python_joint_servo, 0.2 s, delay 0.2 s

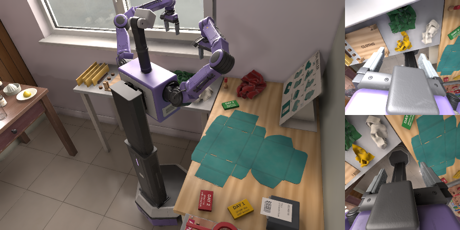R joints 152 39 60 107 100 112 -160, 399 -142 417, 0 0 -100, 0 -100 0, 94. L joints 151 39 48 83 -4 -124 73, 497 269 454, 0 0 -100, 0 -100 0, 94. Torso joints 824. Base. Camera -625 -1061 1219, 45 60 -66, 73 -68 -11
right.servo_j([2.652, 0.680, 1.050, 1.871, 1.746, 1.960, -2.801])
right.gripper.move(0.094)
left.servo_j([2.640, 0.681, 0.831, 1.443, -0.075, -2.164, 1.274])
left.gripper.move(0.094)
torso.move(0.824)
base.move(0.000, 0.000, 0.000)

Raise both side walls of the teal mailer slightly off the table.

right.servo_j([2.657, 0.688, 1.049, 1.877, 1.745, 1.962, -2.802])
left.servo_j([2.644, 0.678, 0.831, 1.447, -0.073, -2.162, 1.278])
base.move(0.005, -0.001, -0.212)
